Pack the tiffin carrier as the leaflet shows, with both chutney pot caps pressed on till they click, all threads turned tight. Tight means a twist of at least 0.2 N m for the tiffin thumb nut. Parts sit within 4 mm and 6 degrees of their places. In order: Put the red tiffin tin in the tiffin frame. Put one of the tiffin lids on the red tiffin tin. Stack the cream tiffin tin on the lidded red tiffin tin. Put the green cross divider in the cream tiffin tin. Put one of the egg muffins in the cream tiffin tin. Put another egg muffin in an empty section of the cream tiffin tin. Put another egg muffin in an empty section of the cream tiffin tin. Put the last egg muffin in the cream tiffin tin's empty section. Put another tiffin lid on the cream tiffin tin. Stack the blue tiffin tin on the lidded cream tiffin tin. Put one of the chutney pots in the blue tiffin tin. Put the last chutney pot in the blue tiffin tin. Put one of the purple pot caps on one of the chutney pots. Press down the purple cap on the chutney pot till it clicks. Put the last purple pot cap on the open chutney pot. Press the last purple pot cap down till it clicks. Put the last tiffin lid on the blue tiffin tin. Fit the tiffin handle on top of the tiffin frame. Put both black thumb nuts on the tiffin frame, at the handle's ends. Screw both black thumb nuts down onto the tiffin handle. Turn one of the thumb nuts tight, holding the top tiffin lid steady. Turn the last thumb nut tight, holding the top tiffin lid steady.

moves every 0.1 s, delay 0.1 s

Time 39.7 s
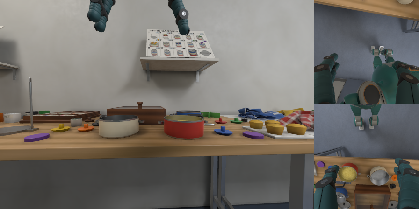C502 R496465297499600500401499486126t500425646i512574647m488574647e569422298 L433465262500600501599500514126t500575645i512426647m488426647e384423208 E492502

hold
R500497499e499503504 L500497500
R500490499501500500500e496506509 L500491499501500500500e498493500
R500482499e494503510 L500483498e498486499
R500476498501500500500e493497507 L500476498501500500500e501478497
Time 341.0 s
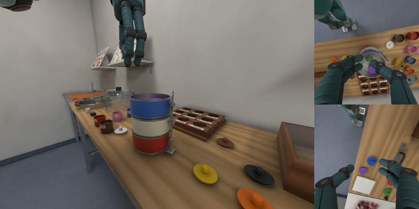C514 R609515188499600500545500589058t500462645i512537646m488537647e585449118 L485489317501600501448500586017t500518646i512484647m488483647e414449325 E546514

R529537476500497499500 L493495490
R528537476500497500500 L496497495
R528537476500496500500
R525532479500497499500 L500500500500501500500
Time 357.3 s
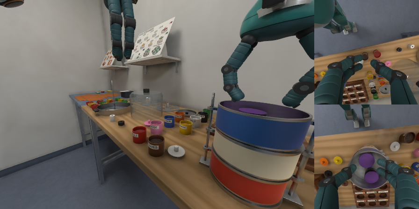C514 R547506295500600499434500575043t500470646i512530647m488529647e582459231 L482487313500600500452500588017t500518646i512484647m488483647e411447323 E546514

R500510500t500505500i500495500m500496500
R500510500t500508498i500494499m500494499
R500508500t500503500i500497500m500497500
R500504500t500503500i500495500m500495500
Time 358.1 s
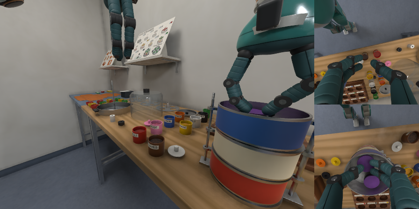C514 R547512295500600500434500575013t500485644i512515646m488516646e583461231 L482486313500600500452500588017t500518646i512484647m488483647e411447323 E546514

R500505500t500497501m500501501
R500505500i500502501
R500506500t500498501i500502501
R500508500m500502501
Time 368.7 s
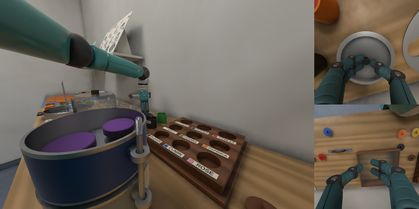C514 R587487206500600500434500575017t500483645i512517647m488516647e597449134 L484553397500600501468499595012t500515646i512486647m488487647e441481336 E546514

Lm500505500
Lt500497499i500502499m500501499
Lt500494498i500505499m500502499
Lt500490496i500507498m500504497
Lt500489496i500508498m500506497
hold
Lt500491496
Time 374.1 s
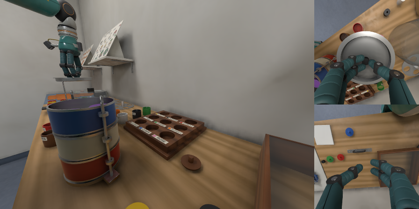C514 R587486206500600500434500575017t500483645i512517647m488516647e596449136 L416499367500600500483500599007t500513645i512487647m488491646e384443300 E546514

B496461500
B496461500
B496461499
B496461499
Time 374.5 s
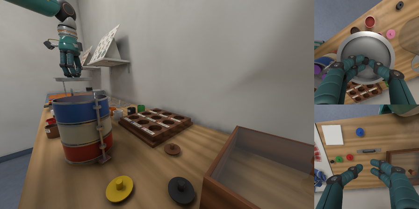C514 R587486206500600500434500575017t500483645i512517647m488516647e595449136 L416499367500600500483500599007t500513645i512487647m488491646e384443300 E546514

B497461500
B497462500
B497463500
L500500500 B496465499
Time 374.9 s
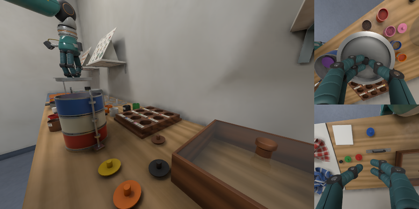C514 R587486206500600500434500575017t500483645i512517647m488516647e595449136 L416499367500600500483500599007t500513645i512487647m488491646e384443300 E546514

B496466499
B497468500
B498469500
B498471500
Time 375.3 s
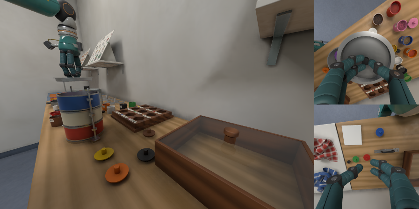C514 R587486206500600500434500575017t500483645i512517647m488516647e596449136 L416499367500600500483500599007t500513645i512487647m488491646e385443300 E546514

B497474500
B497476500
B498479499
B498481500
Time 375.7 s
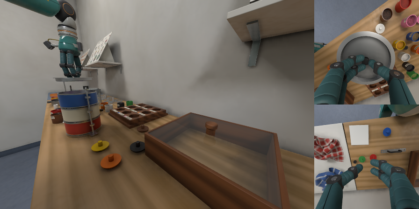C514 R587486206500600500434500575017t500483645i512517647m488516647e596449136 L416499367500600500483500599007t500513645i512487647m488491646e385443300 E546514

B499484500
B499487500
B499491500
B499494500
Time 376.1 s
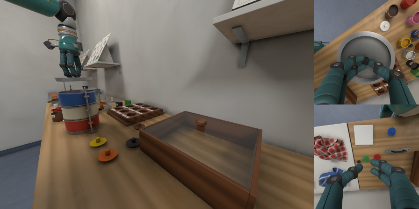C514 R587487206500600500434500575017t500483645i512517647m488516647e596449135 L416499367500600500483500599007t500513645i512487647m488491646e385443299 E546514

B500497500
hold
hold
hold
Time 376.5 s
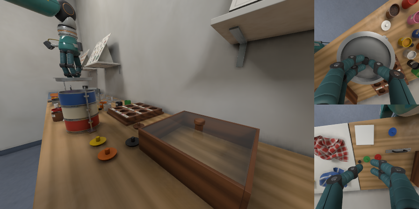C514 R587486206500600500434500575017t500483645i512517647m488516647e597449134 L416499367500600500483500599007t500513645i512487647m488491646e386443299 E546514

hold
hold
hold
hold
L497501503
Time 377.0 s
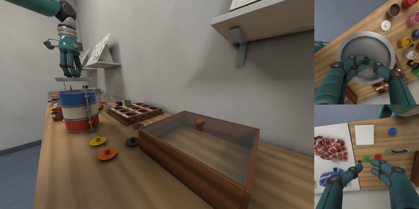C514 R587486206500600500434500575017t500483645i512517647m488516647e597449134 L416499367500600500483500599007t500513645i512487647m488491646e386443299 E546514

L495503506499500501500
L495506506
L496510505501500502500
L498515502503501503500
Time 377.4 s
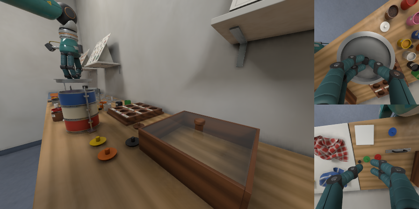C514 R587486206500600500434500575017t500483645i512517647m488516647e597449134 L414501369499600499483501599007t500513645i512487647m488491646e386443300 E546514

L500517500504501504500
L500514500504500503500
L499510500503500502500
L499509500
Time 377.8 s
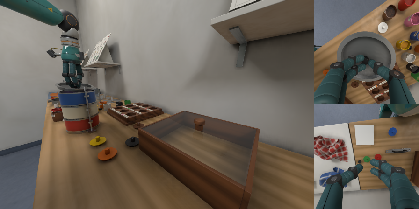C514 R587486206500600500434500575017t500483645i512517647m488516647e597449134 L414507369495600505484495599006t500512645i512487647m488492646e386443299 E546514

L500508500
L502505499t500495498i500509496m500499500
L502504498m500499501
L502506499498500499500i500509496
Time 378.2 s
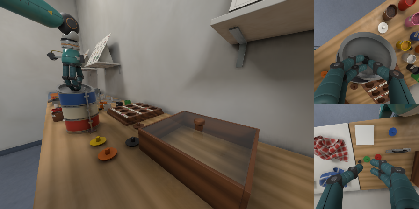C514 R587487206500600500434500575017t500483645i512517647m488516647e597449135 L414509369494600506484494598004t500511645i512487646m488494645e386443299 E546514

L501509500497500497500
L500511501496500496500m500498501
L500513501495500497500t500494498i500506499m500501500
L500514501495500498500
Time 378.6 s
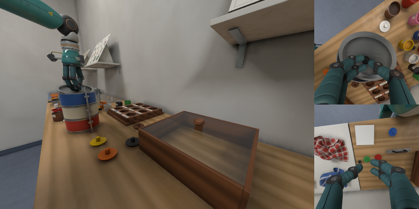C514 R588487206500600500434500575017t500483645i512517647m488516647e597449135 L414510369498600502483497599004t500511644i512487646m488494645e386443300 E546514

L499514501
Lt500493498i500508498m500502500
hold
hold
L500508500
